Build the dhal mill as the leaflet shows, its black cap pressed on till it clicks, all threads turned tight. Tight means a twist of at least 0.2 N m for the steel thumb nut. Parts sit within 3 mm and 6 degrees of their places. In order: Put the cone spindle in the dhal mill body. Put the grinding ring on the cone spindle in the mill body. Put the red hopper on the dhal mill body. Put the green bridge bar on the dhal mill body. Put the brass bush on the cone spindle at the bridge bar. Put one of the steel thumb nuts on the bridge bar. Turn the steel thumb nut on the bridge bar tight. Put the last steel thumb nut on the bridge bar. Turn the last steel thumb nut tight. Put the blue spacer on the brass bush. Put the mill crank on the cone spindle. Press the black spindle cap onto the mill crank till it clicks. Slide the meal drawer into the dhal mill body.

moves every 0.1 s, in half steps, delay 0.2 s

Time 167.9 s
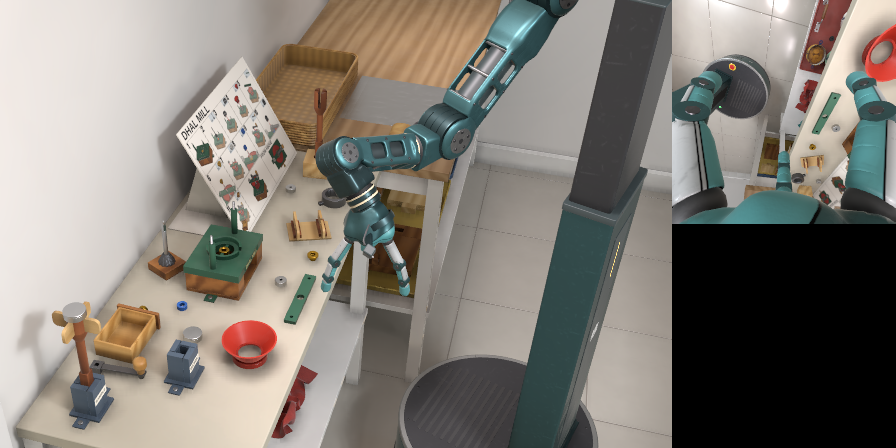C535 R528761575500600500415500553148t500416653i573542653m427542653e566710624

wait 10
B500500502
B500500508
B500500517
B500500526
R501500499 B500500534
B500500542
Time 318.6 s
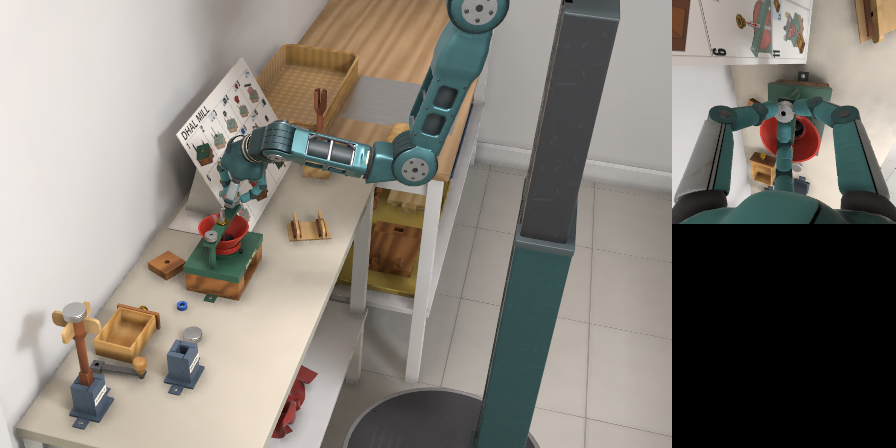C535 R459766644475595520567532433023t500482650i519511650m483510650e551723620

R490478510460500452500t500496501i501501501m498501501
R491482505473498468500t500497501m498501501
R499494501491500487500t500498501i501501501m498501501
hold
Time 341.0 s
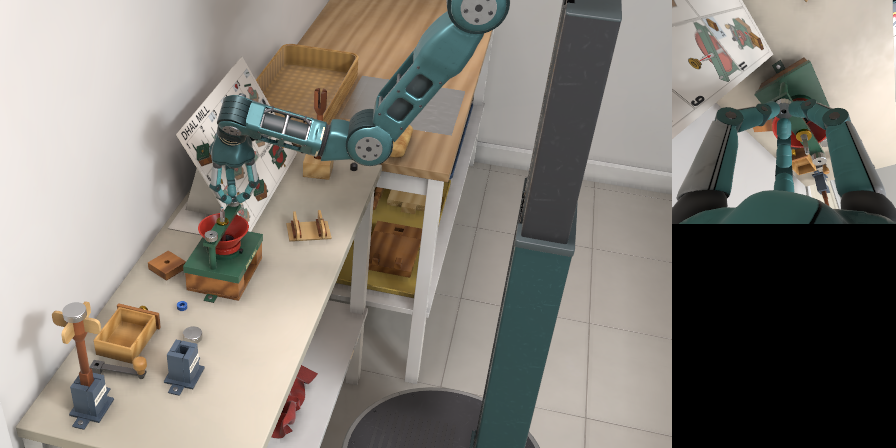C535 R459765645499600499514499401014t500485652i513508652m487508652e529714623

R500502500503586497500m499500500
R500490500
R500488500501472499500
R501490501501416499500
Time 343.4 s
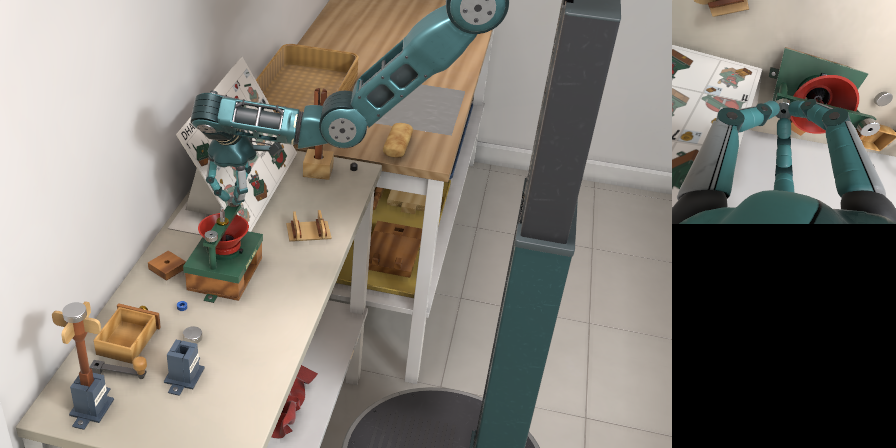C535 R459765645499600499450499414014t500485653i513508652m487508653e516706624

R506496500501388499500
R506498500501378499500t500499500m499500500
R503500500500376500500
R500502503500376500500t500499499
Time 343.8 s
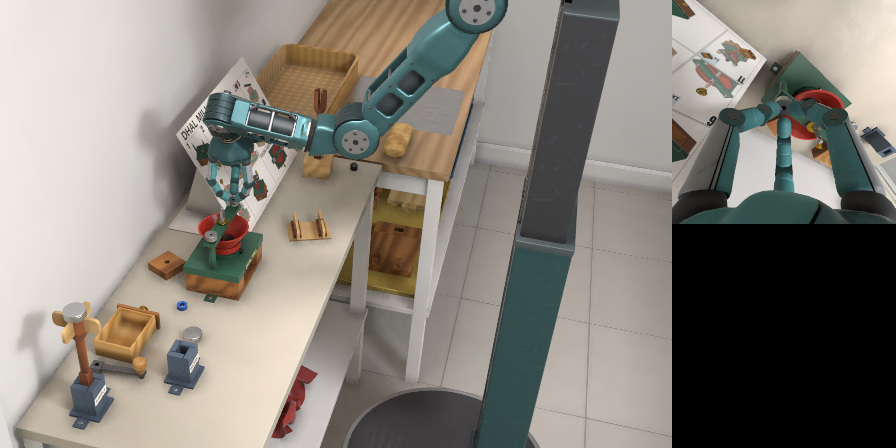C535 R459764645500600499490499401013t500485653i513508653m487507653e523711623

R500504503501376501500
R501510501501378501500
R501514501500412503500
R500516503
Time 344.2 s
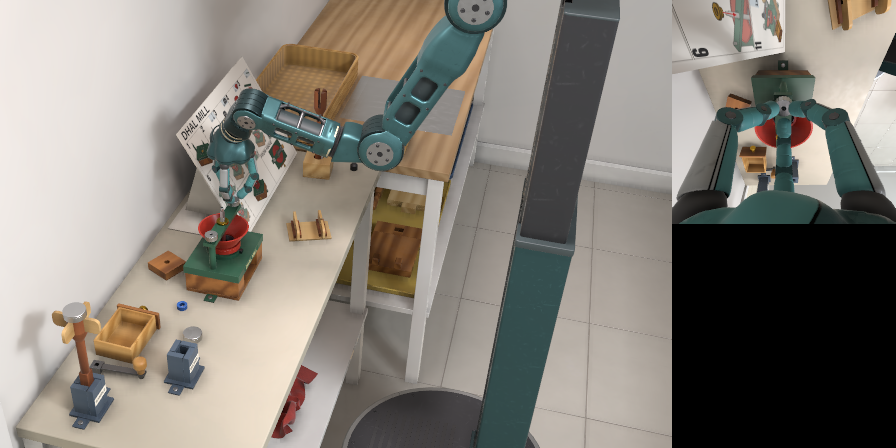C535 R459764645501600500571499429014t500484652i513508653m487508653e535718624

R501514501500524500500m500500499
R500514500500578497500
R499514499500610497500
R499514499499624499500
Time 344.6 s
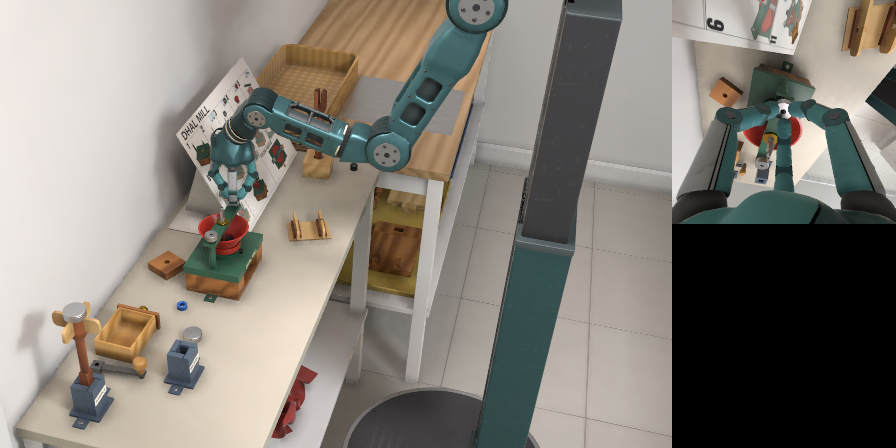C535 R459765645499600500586501449014t500484652i513507652m486508652e539719625

R500514500500626500500t500500501
R500512500501628499500
R499512501500628497500
R499512501500628497500t500500501
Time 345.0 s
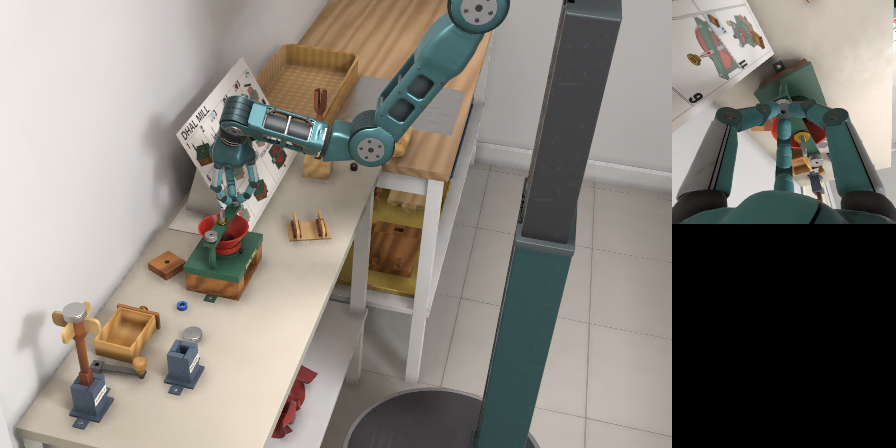C535 R459766645499600499518499402014t500485652i513507652m486508652e530715623

R500502500502596496500m501499501
R500490500502548496500
R501486501
R501490501
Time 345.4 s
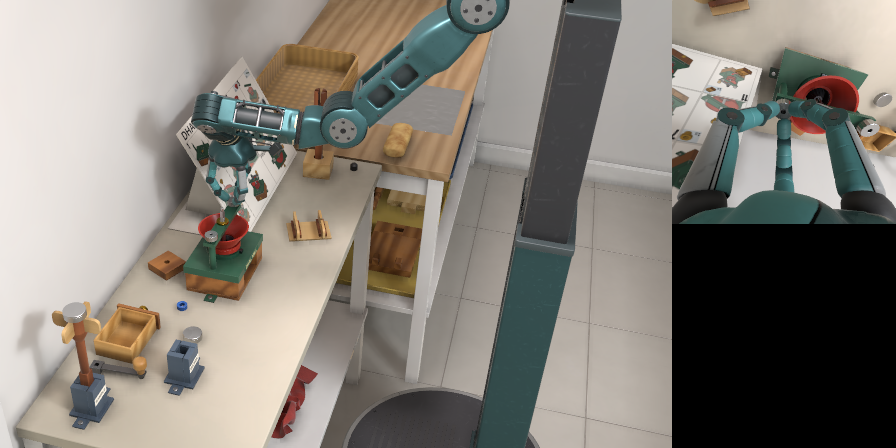C535 R459765645499600500447499415014t500485653i513508653m486508653e516706624

Rt500500499m500500499
hold
hold
hold
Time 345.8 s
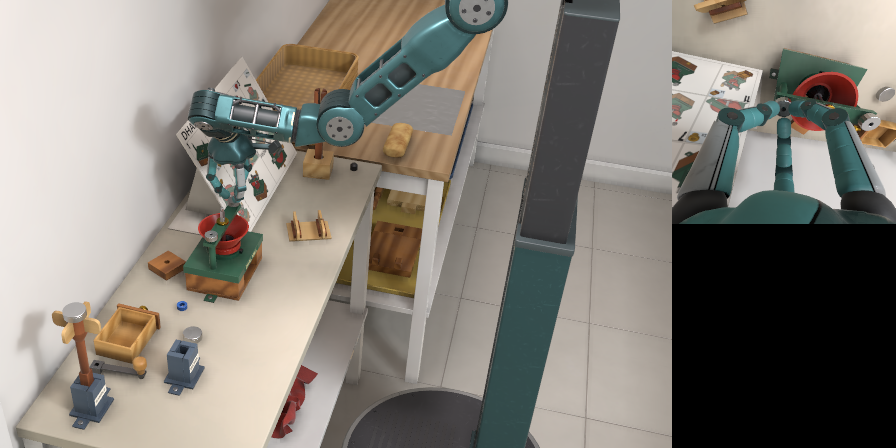C535 R459764645500600500445500416014t500485653i513508653m487507652e515705624

R497500500500452500500
R497500500500404500500
R503500500501378501500
R503498500501376501500
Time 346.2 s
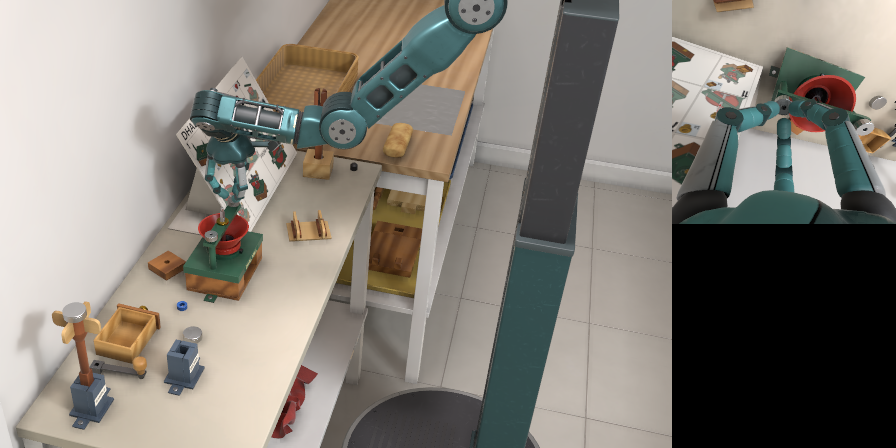C535 R458764645500600499464500407014t500485652i513508653m487507652e516706624

R503500500501376501500
R501502501500376500500
R500508503500378500500
R500512503501386501500
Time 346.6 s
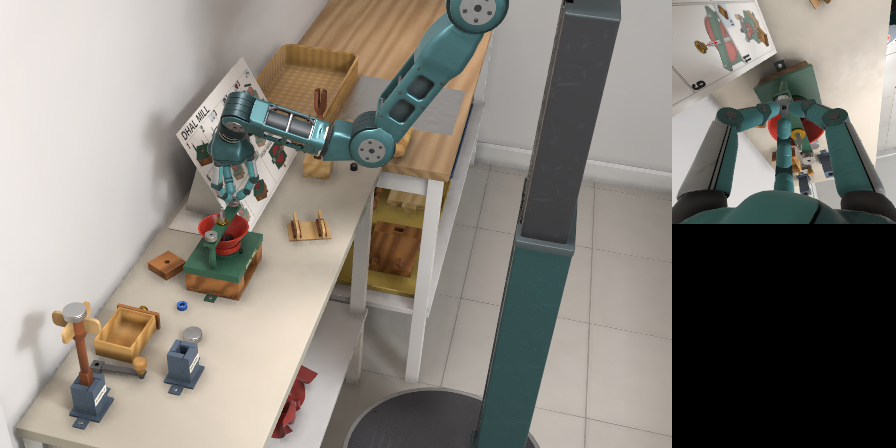C535 R459764645500600500549500413014t500485652i513508653m487507652e530715623

R500514503501426501500
R501514501501478501500
R500514500500542500500
R500516500499590499500
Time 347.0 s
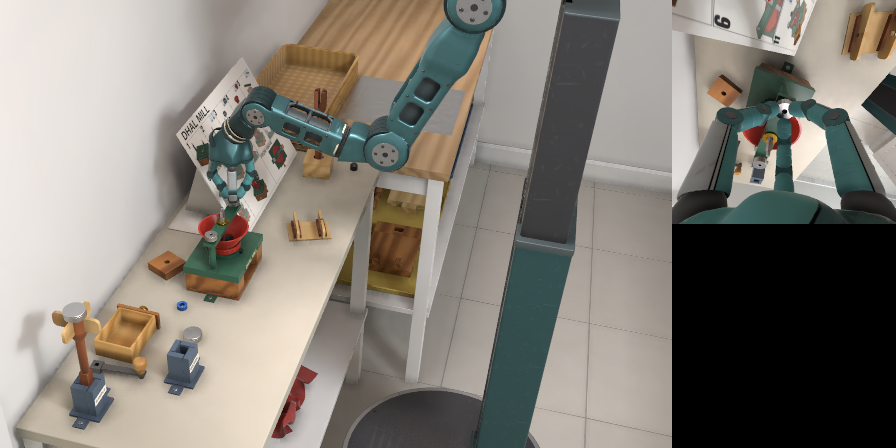C535 R459765645500600501592500461014t500485652i513508652m487508652e539719625

R499516499499616499500m500500501
R499514499499624499500
R499514499500628497500
R499514499500628497500
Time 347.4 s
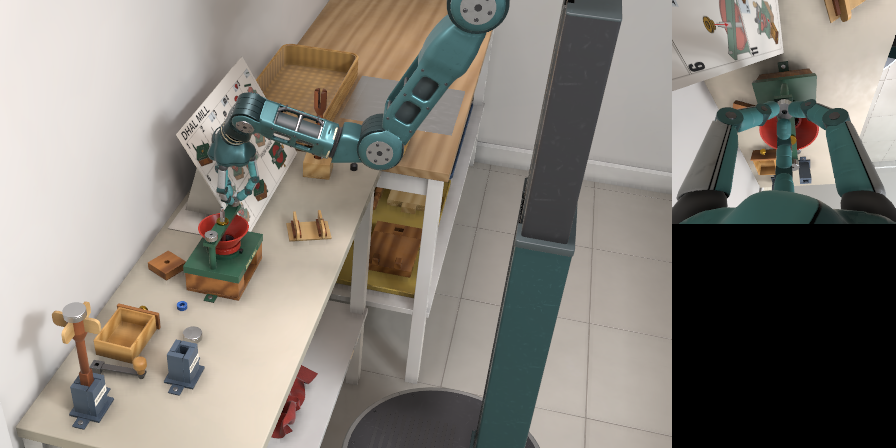C535 R459765645499600500553500415014t500485652i513508652m487508652e534717624

R499514499501628499500
R499512499501620499500
R499500499503582497500
R497490500503532497500
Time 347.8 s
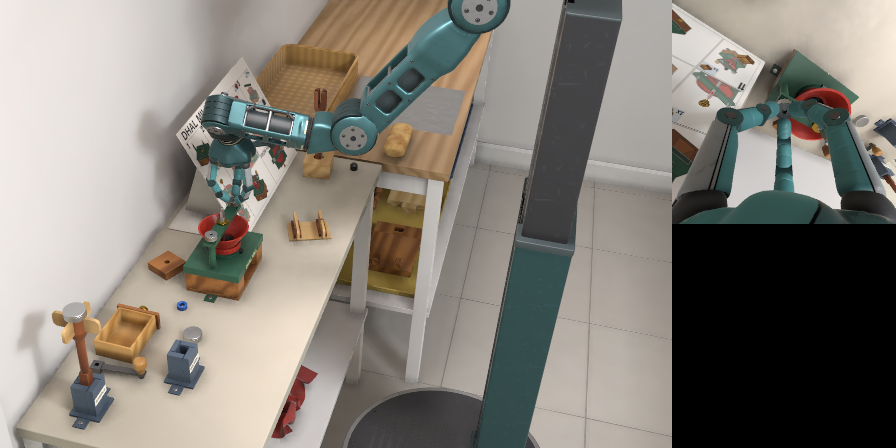C535 R459765645499600499467499405014t500485652i513508652m487507652e521709623

R497488500501466499500m499501501
R500490500501412499500
R506496500501384499500
R506498500500376500500m500500499
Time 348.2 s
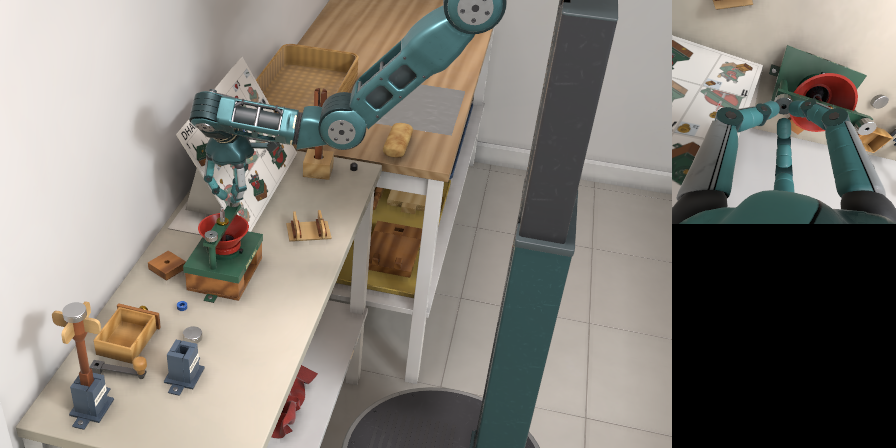C535 R458764645500600500462499407014t500484652i513508653m487508653e517706624

R504500502500376500500
R501502501500376500500
R500506503501376501500
R500512503501382501500
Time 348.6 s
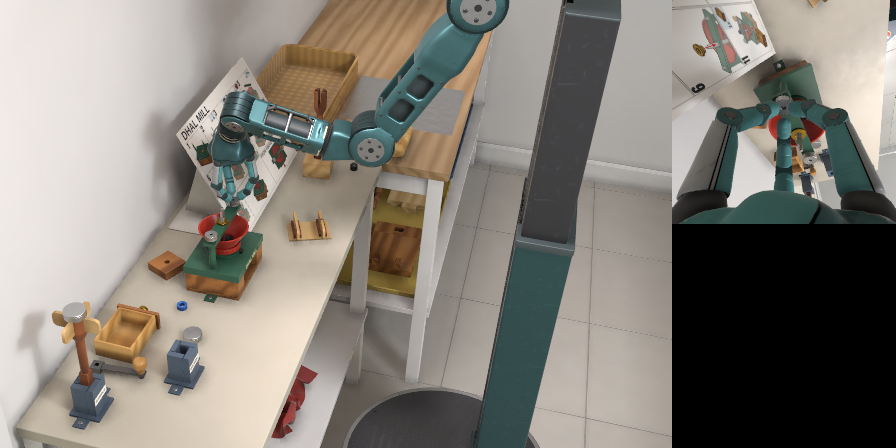C535 R459764645500600499547499412014t500484652i513508653m487508652e530715623

R500514503501422501500
R501514501501472501500
R500514500500534500500
R500516500499586499500
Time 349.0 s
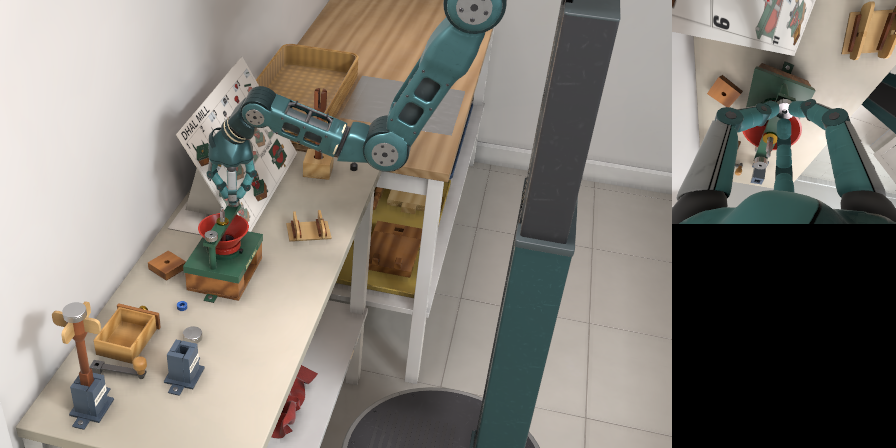C535 R459765645500600501592500460014t500484652i513508652m487508652e538719625

R499516499499616499500
R499514499499624499500m501500501
R499514499499626499500
R499514499501628499500
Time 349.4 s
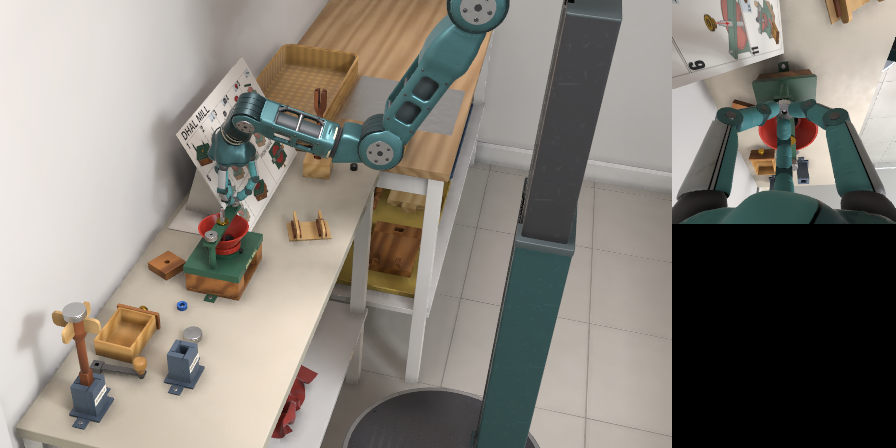C535 R459765645499600500554500416014t500484652i513507652m487508652e535717624

R499514499503628497500m500500501
R499512499503624497500
R499502499500588497500i500500501
R499490499500538497500
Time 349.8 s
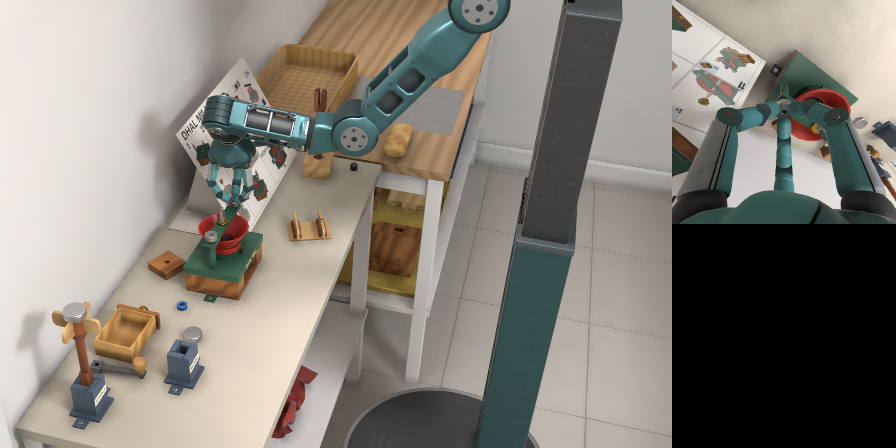C535 R459765645499600500470499405014t500484652i513508652m487507652e521710623

R499488501501472499500
R500490500503416500500
R506496500501384499500
R506498500501376499500
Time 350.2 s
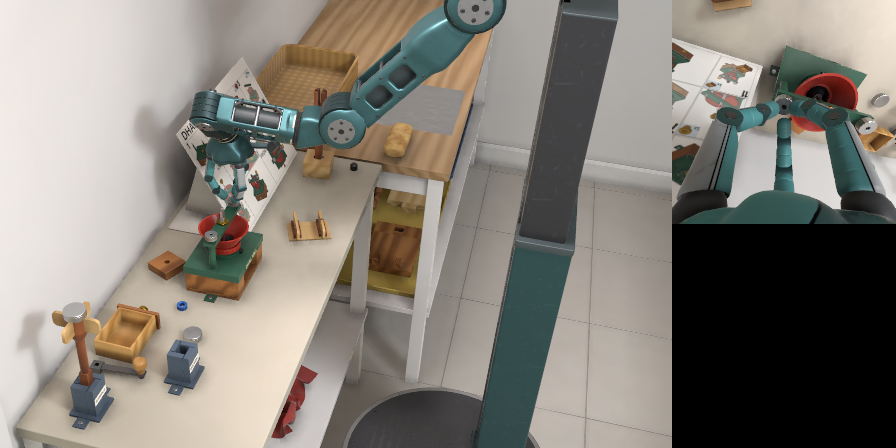C535 R458764645499600499453499412014t500484652i514508653m487508653e516706624

R503500500500378500500
R500502500500378500500
R500506503501376501500
R500510503501380501500
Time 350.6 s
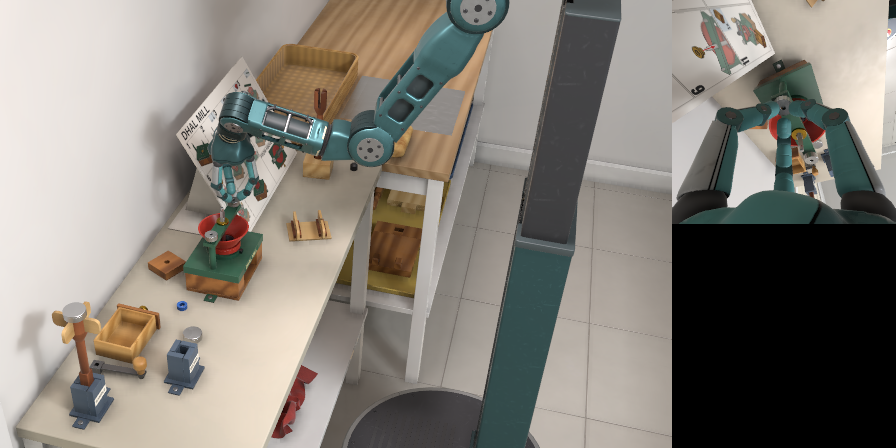C535 R459764645501600499545499411014t500484652i514508653m487508653e530715623

R500514503501416501500
R500514503
R501514501500530500500
R501516501499582499500
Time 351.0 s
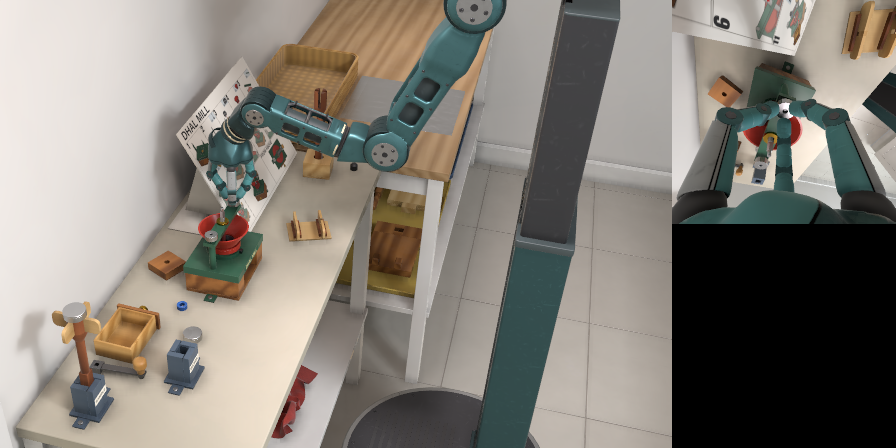C535 R459765645500600501592501460014t500484652i514508653m487508653e538719625

R500516500499614499500
R500516500499624499500m500500499
R499516499500628497500
R499514499501628499500
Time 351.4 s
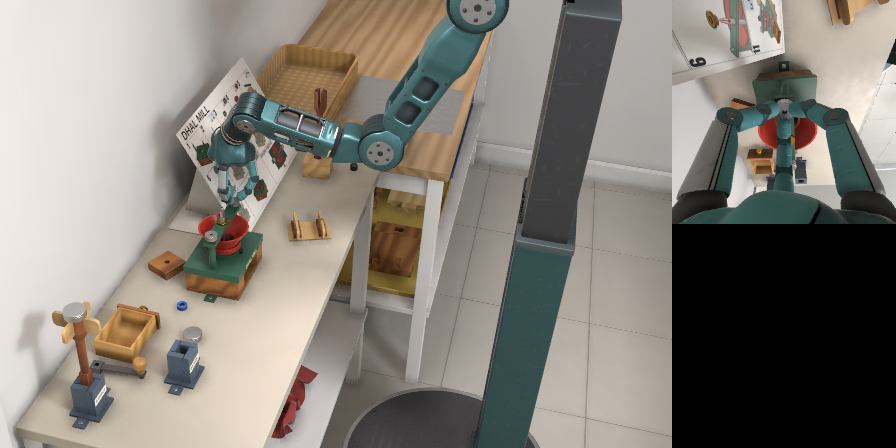C535 R459765645499600500556500417014t500484652i513508652m487508653e535718624

R499514499501628499500
R496512498501626499500m500500501
R497502500501590499500
R497490500503542497500
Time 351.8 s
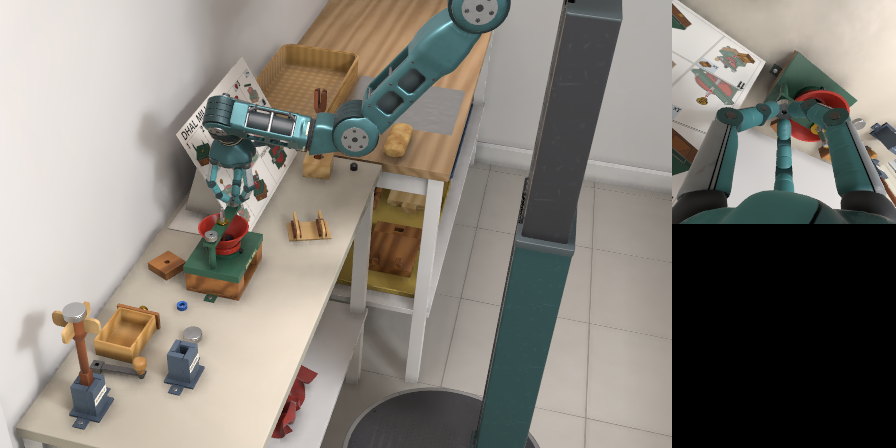C535 R459766645499600499482499402014t500484652i513507651m486508652e522710623

R499486501501478499500t500501500m500500501
R500490500501422499500
R506496500501388499500
R506498500500378500500m500500499
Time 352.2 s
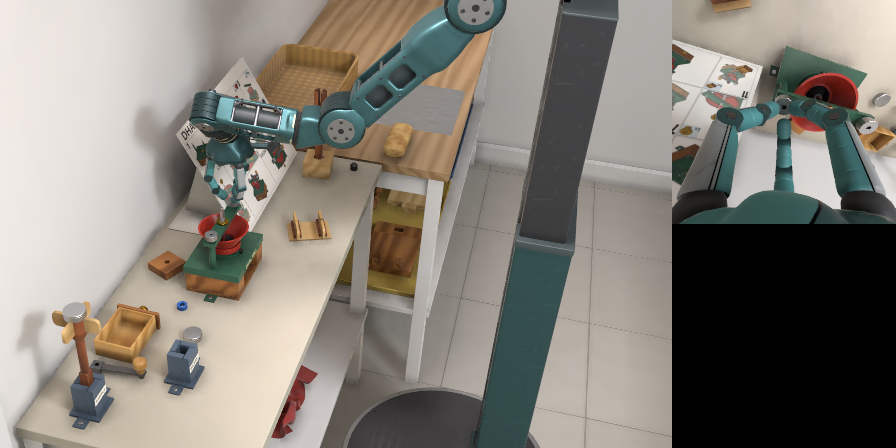C535 R458764645500600500452499412015t500485652i514508653m486508653e516706624

R503500500500376500500
R501502501501376501500
R500506503501376501500
R500510503500378500500
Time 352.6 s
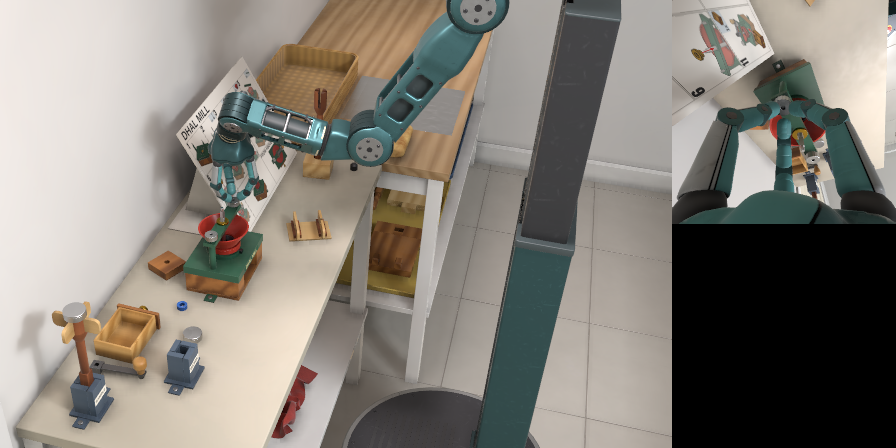C535 R459764645501600500543499410014t500485652i514508653m487508652e529715623

R500512503501412501500
R500514503
R500514500500524500500
R500514500499578499500
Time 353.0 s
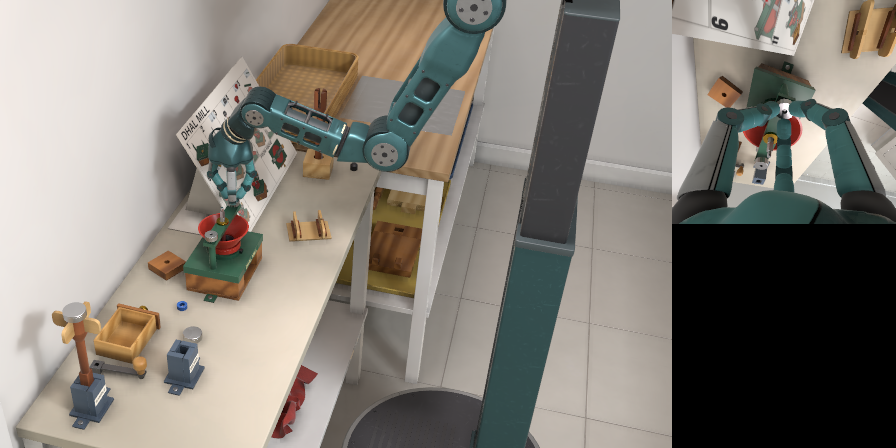C535 R459765645500600500590500457014t500485652i513508653m486508652e538719625

R499516499499610499500m501500501
R499514499499622499500
R499514499500626500500
R499514499501628499500t500499500
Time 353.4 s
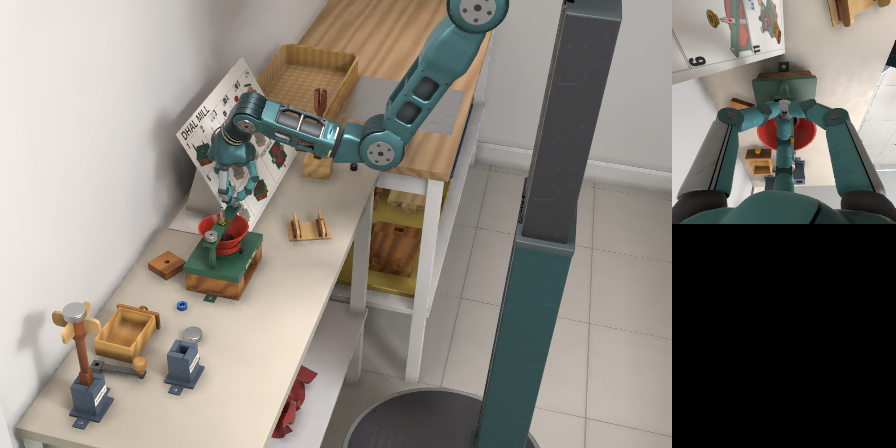C535 R459765645499600500558500419014t500485652i513508652m487508652e535718624

R499514499500628497500
R499512499500628497500
R497504500503596497500
R499492501503550497500t500501500
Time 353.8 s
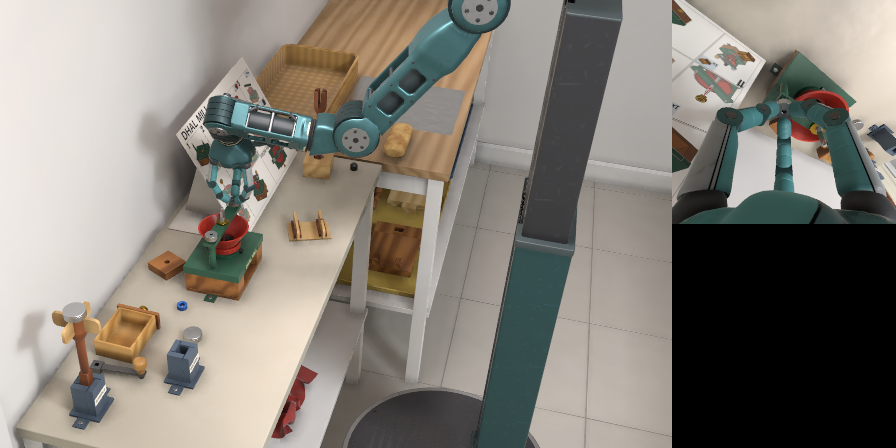C535 R459766645499600499484499401014t500484652i513508652m487507652e522710623

R500486503
hold
hold
R503498500
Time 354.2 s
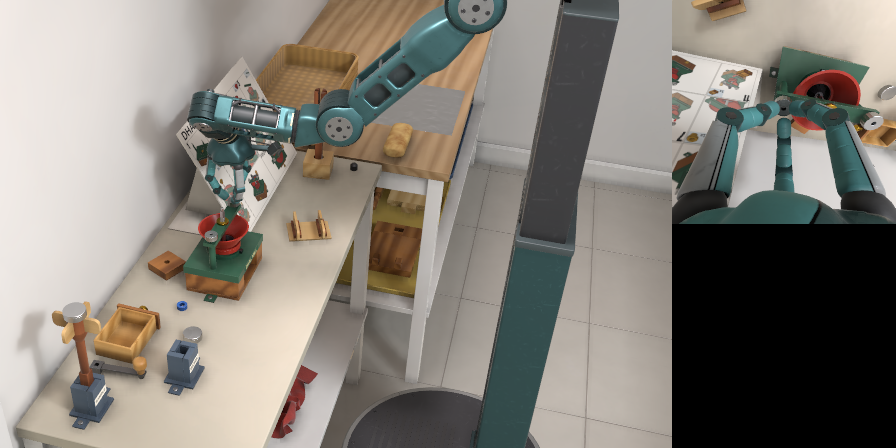C535 R458764645499600500445500417014t500485652i514508653m487507653e515705624

hold
R499500499500470497500
R501500499500422497500
R503500500500388500500
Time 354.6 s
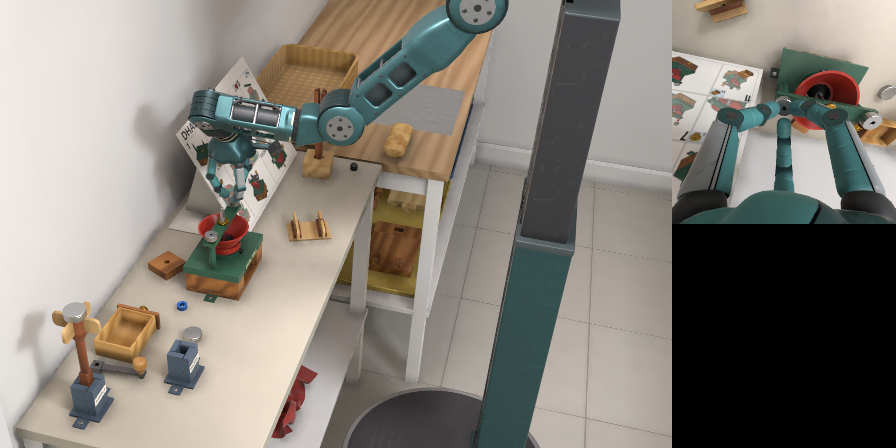C535 R459764645500600500446500416014t500485652i514508653m487508653e515705624

R506500500500378500500
R504498499500376500500
R503500500500376500500
R500504503500376500500
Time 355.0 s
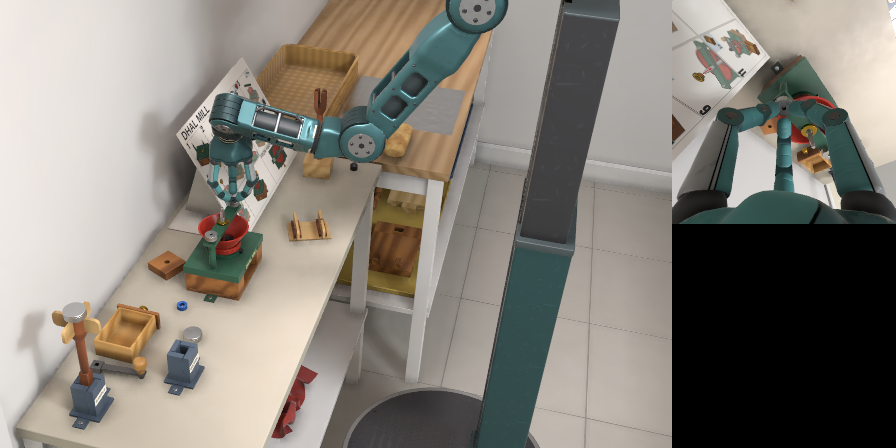C535 R459764645501600500509500400014t500485652i514508653m487508653e526713623

R500510503500376500500
R499514501499406501500
R501516501500456503500
R501514501500518500500
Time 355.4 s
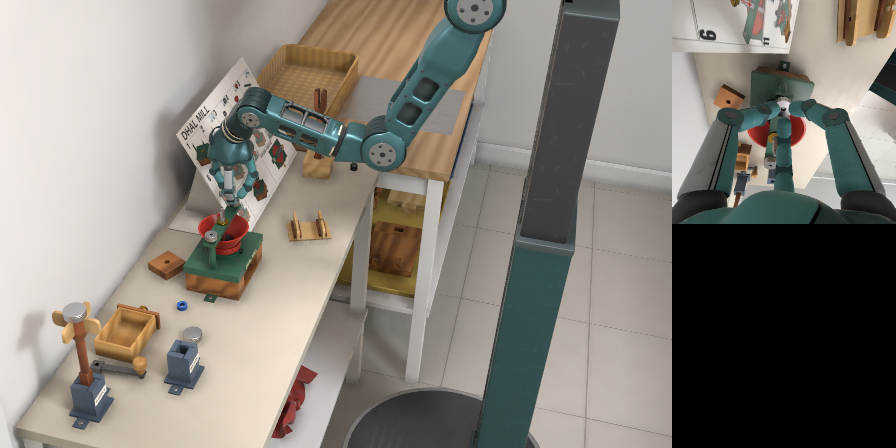C535 R459765645501600500588499452014t500485652i514508653m487508653e537718625

R503514500500574500500
R501514499500608497500
R500514500500622497500
R499512501501626499500
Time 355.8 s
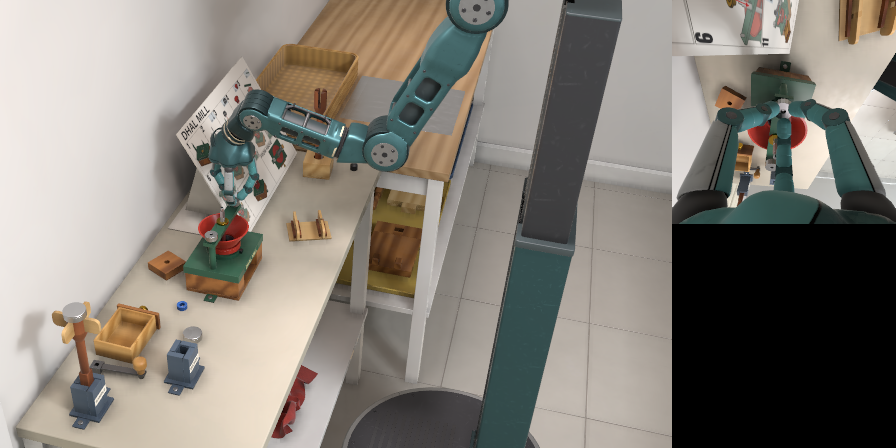C535 R459766645500600500576500434014t500485652i513508653m487508653e537719625

R501512501501628499500
R503512500501628499500t500498501i498499499m500500499
R503510500502628496500
R504502499502602496500
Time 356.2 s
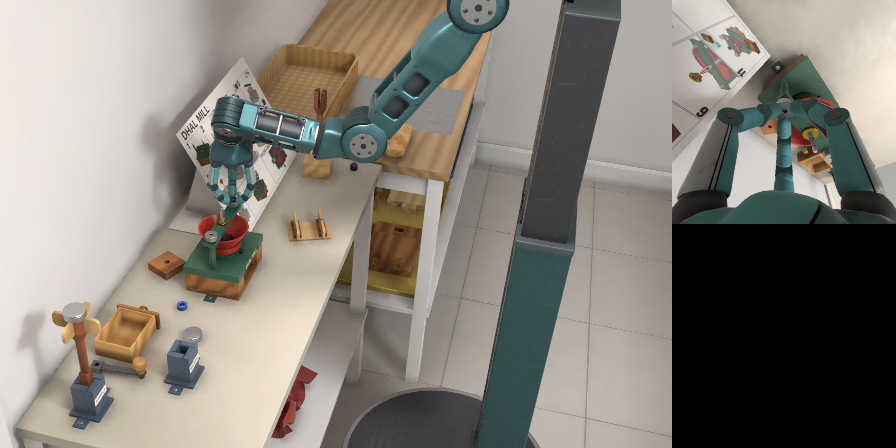C535 R459766645499600499510499400015t500486652i515509653m486508653e526713623

R504490499502556496500t500497502i497498499
R503486500
R501488501i499500500
Rt500500499
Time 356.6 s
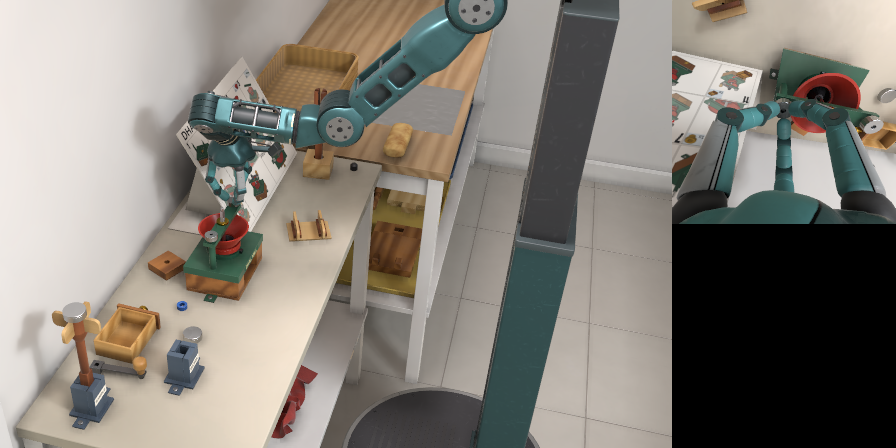C535 R459765645500600500445500417014t500484653i513507652m487508652e515705624

Rt500501499
Ri501500500
R499502501500478500500t500495500i506503500m495503500
R499504501500442500500t500490500i510506500m491505500
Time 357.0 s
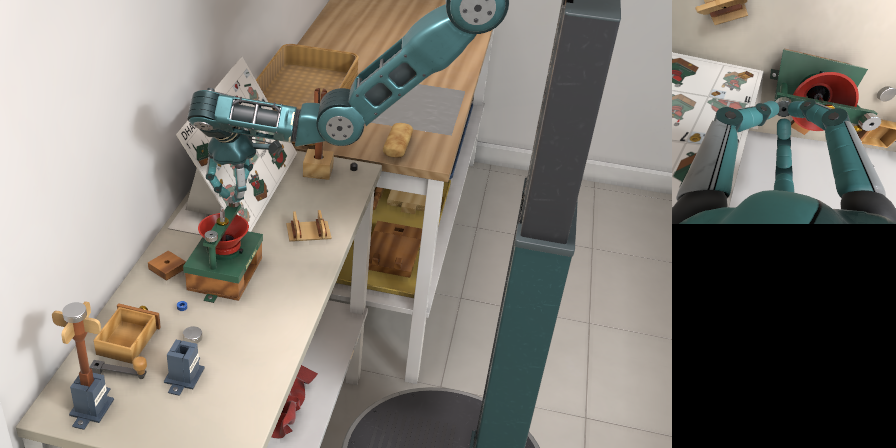C535 R459764645500600500444500417014t500484652i513507652m487508652e515704624

R500508500499414501500
R501508499499402501500
R503508500500400500500
R501508501500402500500
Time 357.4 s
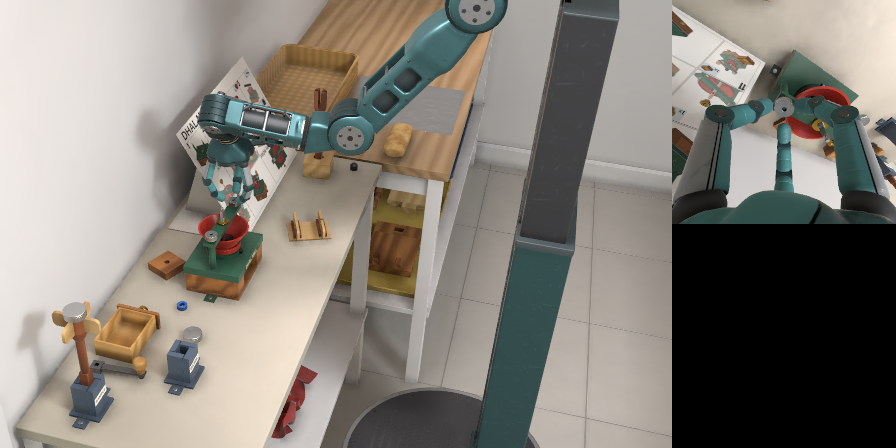C535 R459765645500600499485499401033t500475652i521512652m479512652e520709623

R501510501500402500500
R500510500501400501500
R500508500500402503500
R501508501499402501500
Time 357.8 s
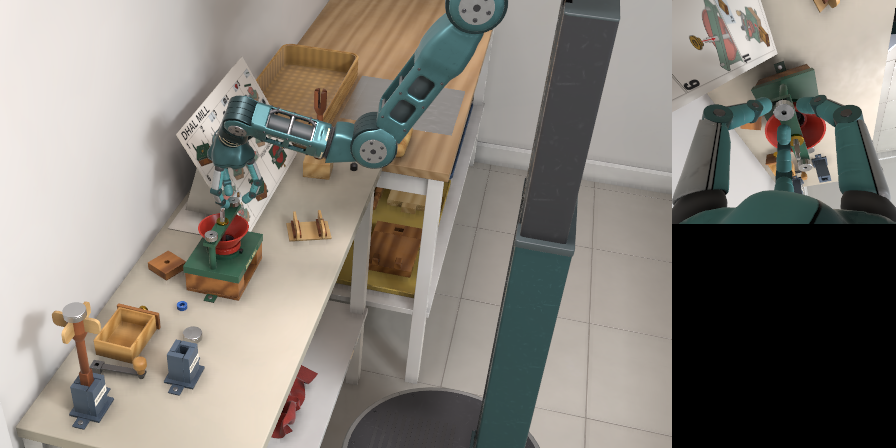C535 R459767645501600500553499415035t500474652i523513652m478513652e532716623

R501506501500422500500
R500504503501460501500
hold
hold
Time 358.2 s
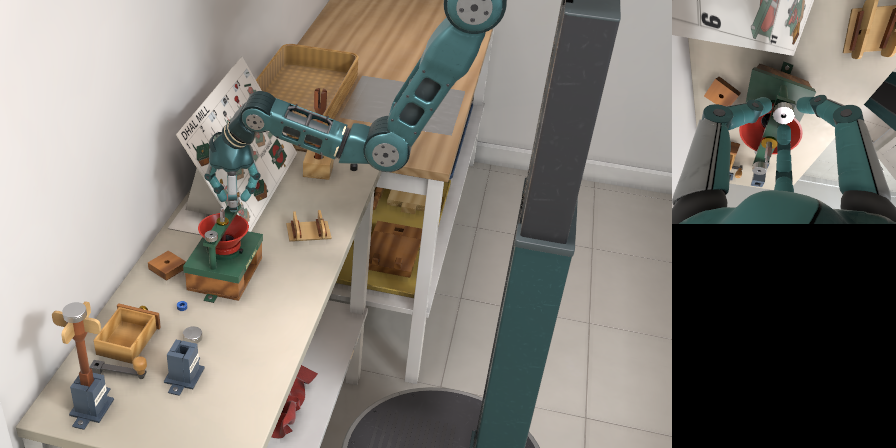C535 R459768645501600500590499457035t500474652i523513652m478513652e539719625

R501500499500500500500
hold
hold
hold
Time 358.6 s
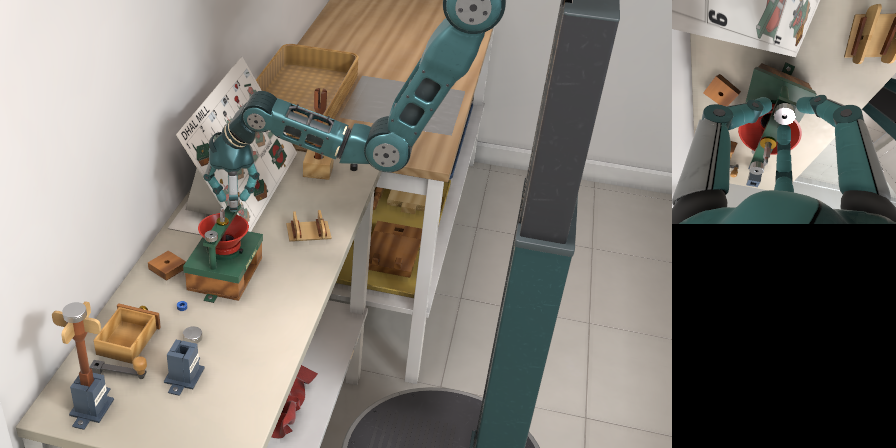C535 R459768645500600500592500462035t500474652i523513652m478513652e539719625

hold
R501500499
hold
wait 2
R500500500499502499500t500505500i496498500m503498500
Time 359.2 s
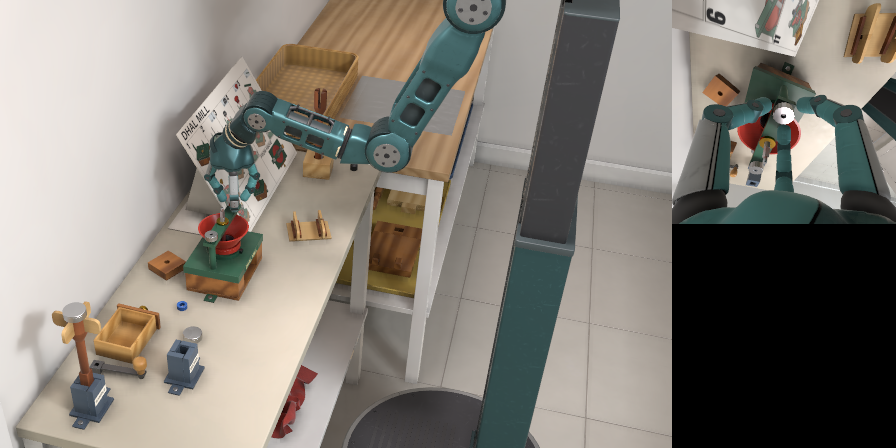C535 R459768645500600500592500462035t500474652i523513652m478513652e540720625

R500500500499504499500
R500500500500504500500t500505500i496498500m503498500
R500500500500504500500t500505500i496498500m504498500
R500500500500504500500t500499500i496498500
R501500499500508500500t500499500i496498500m504498500
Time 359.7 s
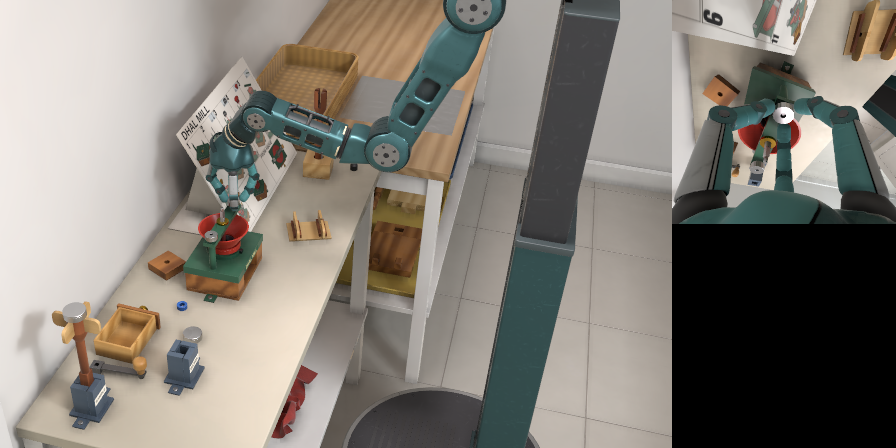C535 R459768645500600500592500460028t500479652i520511652m480511652e539719625

R503500500500522500500t500502499i499500500m501500500
R501500501500538500500t500518492i481489488m518490489
R500502500500546500500t500531482i466481473m533481474
R500500500501548499500t500530482m533481474
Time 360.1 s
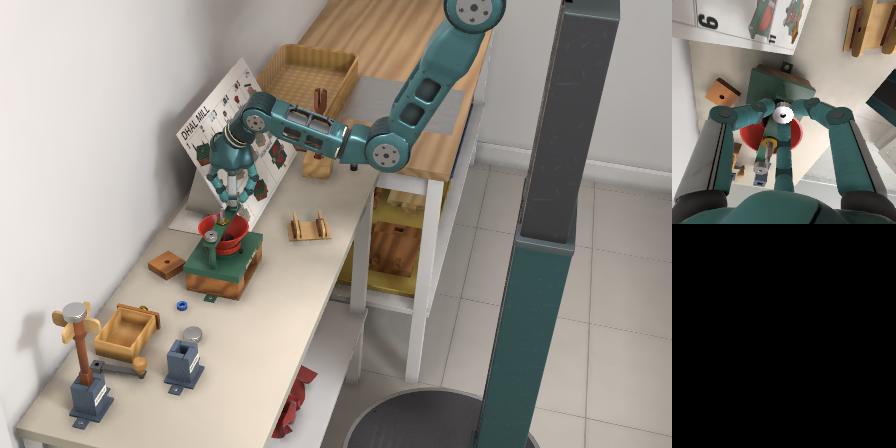C535 R459768645500600500588500453024t500479653i517510653m483510652e539719625

R500498500501548499500t500530482i467481473m534481473
R500498500500548500500t500533478i463479467m537479467
R500498500500548500500t500536475i460477462m540477462
R500498500500548500500t500537473i459477460m541476460
